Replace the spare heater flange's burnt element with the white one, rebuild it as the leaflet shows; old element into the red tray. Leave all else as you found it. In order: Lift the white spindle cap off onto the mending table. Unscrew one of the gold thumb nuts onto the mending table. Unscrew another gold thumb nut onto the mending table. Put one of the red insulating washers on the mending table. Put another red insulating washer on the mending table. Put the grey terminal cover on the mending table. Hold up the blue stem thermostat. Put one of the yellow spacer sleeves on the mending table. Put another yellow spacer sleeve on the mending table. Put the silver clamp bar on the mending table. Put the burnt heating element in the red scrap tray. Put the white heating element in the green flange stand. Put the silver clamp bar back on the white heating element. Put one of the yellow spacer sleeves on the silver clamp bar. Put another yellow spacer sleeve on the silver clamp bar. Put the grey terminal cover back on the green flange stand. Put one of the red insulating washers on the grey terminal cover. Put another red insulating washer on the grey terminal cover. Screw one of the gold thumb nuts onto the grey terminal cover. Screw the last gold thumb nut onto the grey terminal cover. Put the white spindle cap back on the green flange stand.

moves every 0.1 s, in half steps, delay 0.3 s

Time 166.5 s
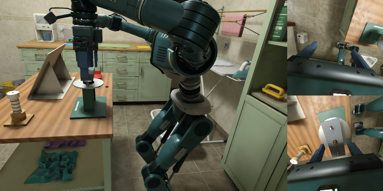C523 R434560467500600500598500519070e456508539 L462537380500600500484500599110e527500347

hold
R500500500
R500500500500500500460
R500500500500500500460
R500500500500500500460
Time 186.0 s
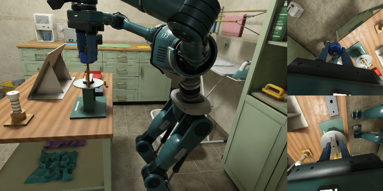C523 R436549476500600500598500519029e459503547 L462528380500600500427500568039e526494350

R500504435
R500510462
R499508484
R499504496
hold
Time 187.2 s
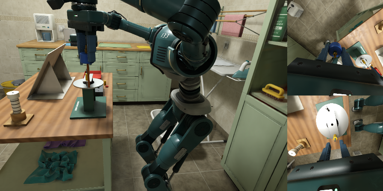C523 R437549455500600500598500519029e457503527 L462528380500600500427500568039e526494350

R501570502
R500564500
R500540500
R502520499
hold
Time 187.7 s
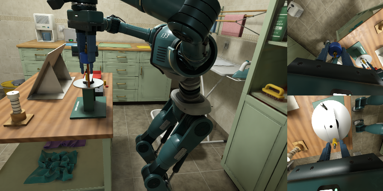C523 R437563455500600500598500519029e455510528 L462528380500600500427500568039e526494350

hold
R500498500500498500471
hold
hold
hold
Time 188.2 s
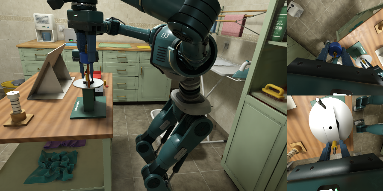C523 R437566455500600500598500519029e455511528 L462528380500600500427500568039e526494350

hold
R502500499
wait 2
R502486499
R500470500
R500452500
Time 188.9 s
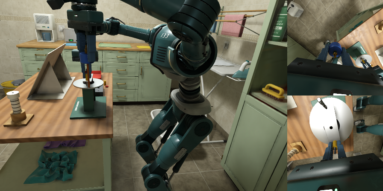C523 R437566455500600500598500520015e455511528 L462528380500600500427500568039e526494350

R501440502
R500436500e509462495
R499436503
R494442514
R489452531
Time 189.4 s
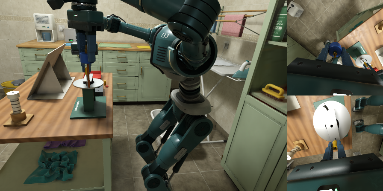C523 R437555455500600500598500520015e457504527 L462528380500600500427500568039e526494350

R481470559
R476492581
R469512594
R468528596
R468538596
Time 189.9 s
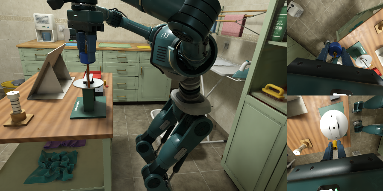C523 R434543464500600500598500520015e458500537 L462528380500600500427500568039e526494350

R470542596
R471544593
R471548593
R472552589e521524558
R471554587e523520553
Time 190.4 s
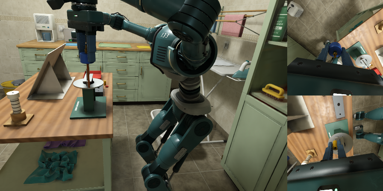C523 R425551490500600500598500520015e461507558 L462528380500600500427500568039e526494350

R472556589e522526548
R473558586500502500500
R474558584
R472562584
R473564580
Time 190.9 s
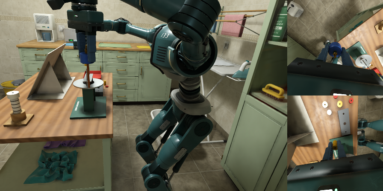C523 R417566514500600500598500520015e467515572 L462528380500600500427500568039e526494350

R473568580
R475570579
R478574574
R480578567
R480582561
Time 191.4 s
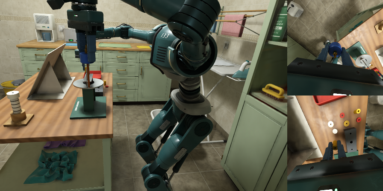C523 R410583536500600500598500519015e472523580 L462528380500600500427500568039e526494350

R487576544
R493568525
R497548509
R499526503501500502514
R500510500
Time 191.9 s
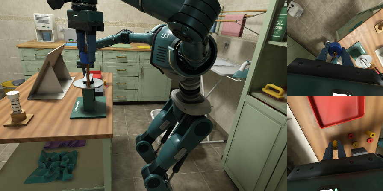C523 R405604552500600500598500519015e472532580 L462528380500600500427500568039e526494350

hold
hold
hold
hold
hold
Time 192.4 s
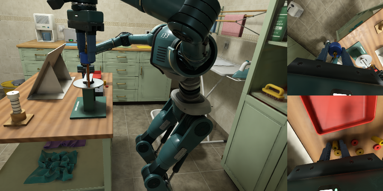C523 R404609553500600500598500519029e472533579 L462528380500600500427500568039e526494350

R500486500e498486501
R500468500500500500525
R499446498
R502430493
R509422474
R516422453
R522426436
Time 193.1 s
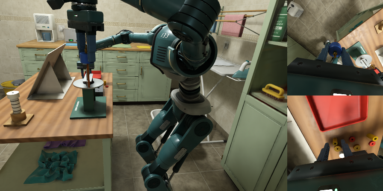C523 R404599552499600500598501519047e473528581 L462528380500600500427500568039e526494350

R524434425
R527442420
R528446417
R529448415
R531450412e480474469
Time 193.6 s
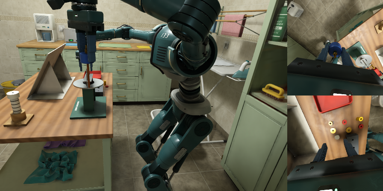C523 R411580535499600500598501519054e471521579 L462528380500600500427500568039e526494350

R530452411e478472463
R530456411e475472455
R530458411
R531458408
R531458408
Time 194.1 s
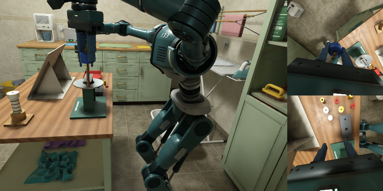C523 R419566511499600500598501519054e466514570 L462528380500600500427500568039e526494350

R531460408
R531462408
R531464408
R530468411
R527472420
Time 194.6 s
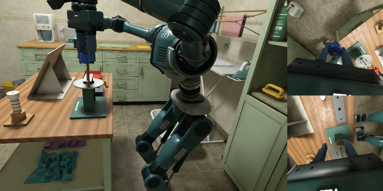C523 R428555486499600500598500519054e460508554 L462528380500600500427500568039e526494350

R520482439
R513492462
R505498482
hold
hold
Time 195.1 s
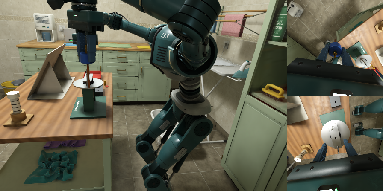C523 R434549468500600500598500519054e457504539 L462528380500600500427500568039e526494350

hold
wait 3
R502512499e500498500
R502524499
R500544500
R500562500
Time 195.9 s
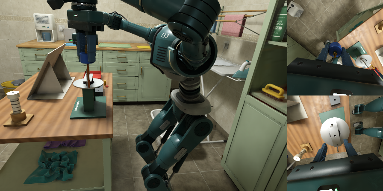C523 R434550467500600500598500519054e457504538 L462528380500600500427500568039e526494350

R500568500
R500566500
R501550502
R501530502
R500514500500498500500
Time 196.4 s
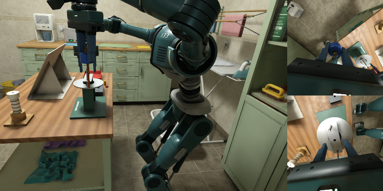C523 R434566467500600500598500519054e456511539 L462528380500600500427500568039e526494350

hold
hold
R500500500500500500460
R500500500500500500460
R500500500500500500460
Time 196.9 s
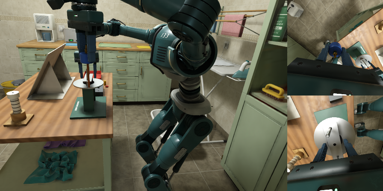C523 R434570467500600500598500520054e455513539 L462528380500600500427500568039e526494350

R500500500500500500460
hold
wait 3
R500486500
R500470500
R500452500
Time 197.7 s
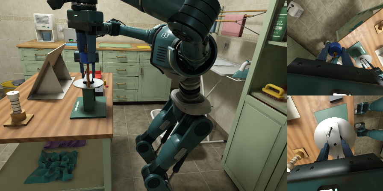C523 R434570467500600500598500520040e455513539 L462528380500600500427500568039e526494350

R500442500
R500436500
R500438500
R499444503
R494452513
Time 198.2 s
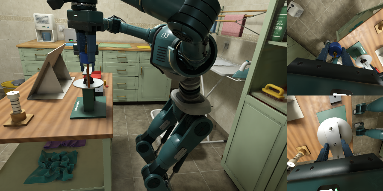C523 R434557467500600500598500520040e456507539 L462528380500600500427500568039e526494350

R482464537
R470474562
R460492580
R457508587e513506559
R457526589e513514561
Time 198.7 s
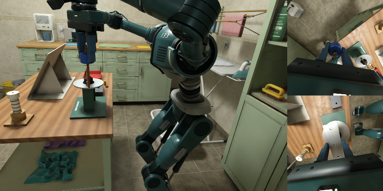C523 R431546475500600500598500520040e458503544 L462528380500600500427500568039e526494350

R462540584e511522553
R466558576
R469572569500502500500
R474582557
R477588547
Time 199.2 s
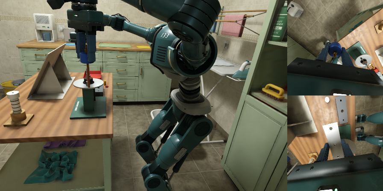C523 R420554497500600500598500520040e461508559 L462528380500600500427500568039e526494350

R482592537
R487596531
R489600525
R491602518
R495600512
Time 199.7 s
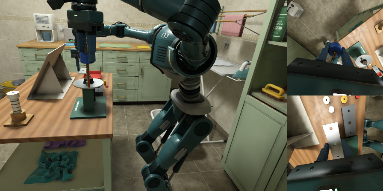C523 R414579509500600500598500519040e463520566 L462528380500600500427500568039e526494350

R498598507e498536492
R499584504
R501564502
R501544502
R500524500500500500514
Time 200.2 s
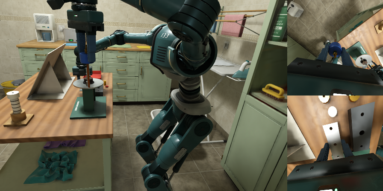C523 R412605512500600500598500519040e462531565 L462528380500600500427500568039e526494350

R500510500
hold
hold
hold
hold
